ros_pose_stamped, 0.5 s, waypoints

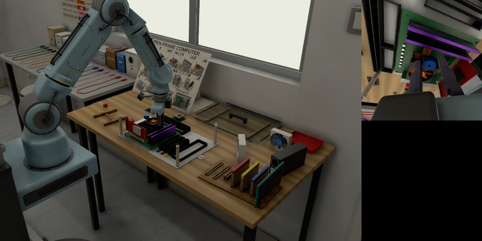R 505 -101 81, 0 0 -100, -86 -51 0, 28. Base. Camera -375 -1028 742, 65 60 -46, 68 -73 0
pose: {position: {x: 0.5052, y: -0.1009, z: 0.0814}, orientation: {x: -0.869, y: 0.495, z: 0.000, w: 0.002}}
gripper: {position: 0.0275}
base: {forward: 0.0000, left: 0.0000, turn_left: 0.000}

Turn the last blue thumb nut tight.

pose: {position: {x: 0.4912, y: -0.0951, z: 0.0815}, orientation: {x: -0.998, y: -0.068, z: -0.004, w: 0.001}}
base: {forward: 0.0000, left: 0.0002, turn_left: 0.000}
